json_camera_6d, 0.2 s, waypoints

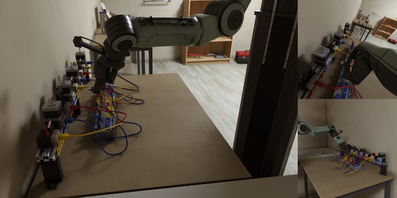R -173 -28 783, -33 86 40, -8 -45 89, 4, tips 23 40 128, 24 72 131, 8 54 76, -14 52 68. Base. Camera 434, -1 -90 -43
{"arm": {"position": [-0.173, -0.028, 0.783], "rotation": [-0.941, -0.264, -0.212, -0.076, -0.446, 0.892], "gripper": 0.004, "thumb": [0.023, 0.040, 0.128], "index": [0.024, 0.072, 0.131], "middle": [0.008, 0.054, 0.076], "ring": [-0.014, 0.052, 0.068]}, "base": [0.000, 0.000, 0.000]}

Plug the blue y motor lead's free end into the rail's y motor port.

{"arm": {"position": [-0.199, -0.012, 0.786], "rotation": [-0.942, -0.273, -0.197, -0.056, -0.449, 0.892], "gripper": 0.001, "thumb": [0.025, 0.062, 0.116], "index": [0.029, 0.051, 0.117], "middle": [0.008, 0.054, 0.076], "ring": [-0.014, 0.051, 0.068]}, "base": [0.000, 0.000, 0.000]}
